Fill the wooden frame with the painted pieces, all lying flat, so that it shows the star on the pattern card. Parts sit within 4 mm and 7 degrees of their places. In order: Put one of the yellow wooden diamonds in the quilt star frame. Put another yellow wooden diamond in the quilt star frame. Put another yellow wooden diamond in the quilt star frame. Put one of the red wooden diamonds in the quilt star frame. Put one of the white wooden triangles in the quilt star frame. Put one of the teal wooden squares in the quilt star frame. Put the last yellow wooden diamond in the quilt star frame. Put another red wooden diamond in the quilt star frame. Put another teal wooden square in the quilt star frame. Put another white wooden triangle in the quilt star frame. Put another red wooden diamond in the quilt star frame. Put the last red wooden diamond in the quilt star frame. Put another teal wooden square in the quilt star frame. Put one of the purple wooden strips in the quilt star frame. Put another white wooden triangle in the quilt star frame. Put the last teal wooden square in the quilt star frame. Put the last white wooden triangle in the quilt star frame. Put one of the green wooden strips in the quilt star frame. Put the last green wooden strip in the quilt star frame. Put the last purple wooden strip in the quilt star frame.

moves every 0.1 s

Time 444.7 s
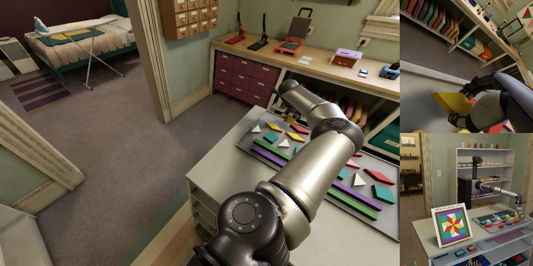C547 R603621390500600500598500520030t513518604i520560605m505560605r492534549e573564309 E450547

R519497451500550500500r500501498
R521497447500550500500
R523498441500550500500
R525499436499550500500
R527499431499547500500r500501499
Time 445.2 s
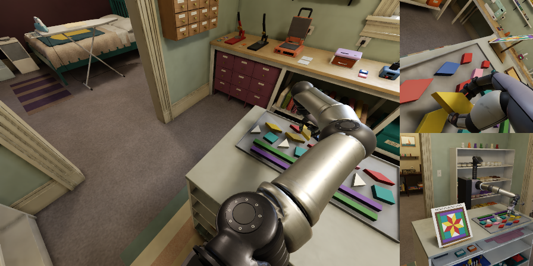C547 R613620365500600501582500442030t513518604i520560605m505560605r492535547e575563305 E450547

R528499428499543500500
R530499426499537500500e516492466
R529500425500530500500
R527501430500522500500
R524502438500514500500
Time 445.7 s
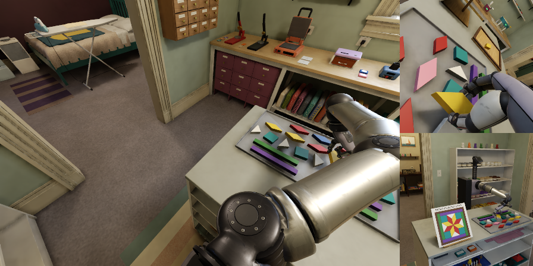C547 R626620335501600500542500409030t513518604i520560605m505560605r492536546e583559290 E450547

R519504451499508500500
R513505464
R506503479
hold
hold
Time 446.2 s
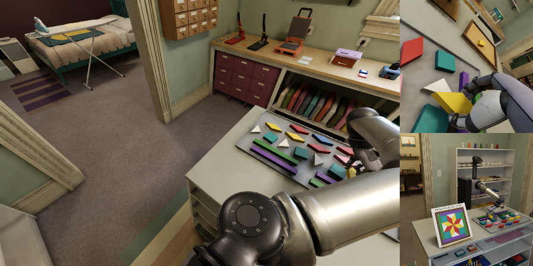C547 R632622320500600500535500406030t513518604i520560605m505560605r492536546e585558280 E450547

R499499500
hold
B500500499
B498503490
B495507473
B492511455
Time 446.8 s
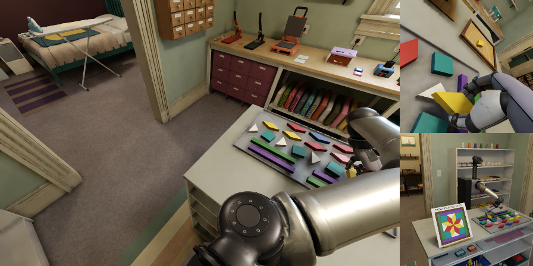C547 R633622319500600499535499406030t513518604i520560605m505560605r492536546e586558279 E450547

B491514443
B490516438
B490516440
B492513450
B495508467
